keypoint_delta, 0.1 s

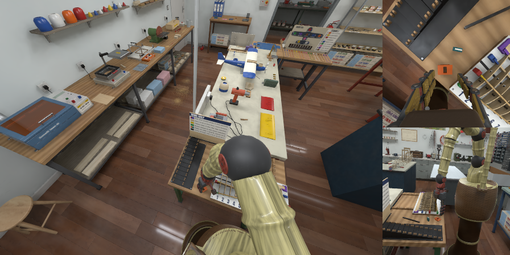R 95 959 247, 1 100 0, 89 -1 47, 62. Base. Camera 1040, 0 78 62, 100 0 0

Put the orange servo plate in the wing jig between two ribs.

R496526502498499500499500498 B500500500
